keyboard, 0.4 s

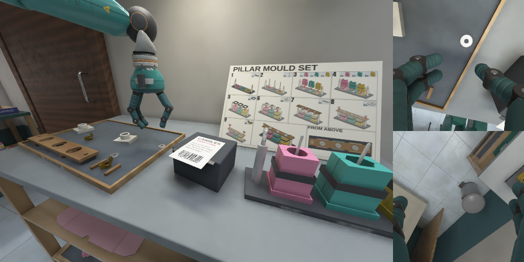R 400 -97 -138, 0 100 0, -42 0 91, 126, tips 0 -75 146, 12 74 147, -12 74 147. L -131 123 374, -1 100 -1, 100 1 -7, 40, tips 0 29 146, 12 -28 146, -12 -28 147. Base. Head 40 22. Camera 220, 0 37 93, 100 0 0

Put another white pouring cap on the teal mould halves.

L> a94 f25 w44 e3
